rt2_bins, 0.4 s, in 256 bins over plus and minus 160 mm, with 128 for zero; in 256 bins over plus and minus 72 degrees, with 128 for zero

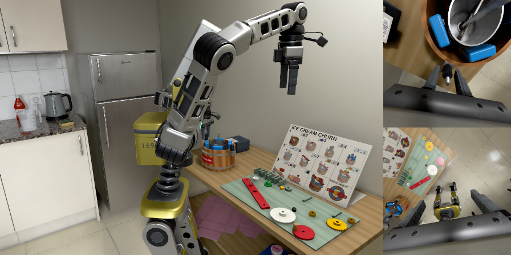R 391 -100 575, 0 0 -100, 0 -100 0, 110. L 83 628 153, 0 0 -100, -55 -84 0, 36. Base. Camera 205 -955 712, -13 95 -30, 99 12 -2

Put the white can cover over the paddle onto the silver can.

0 128 128 128 128 128 128 0 128 128 136 128 128 128 173 128 128 128
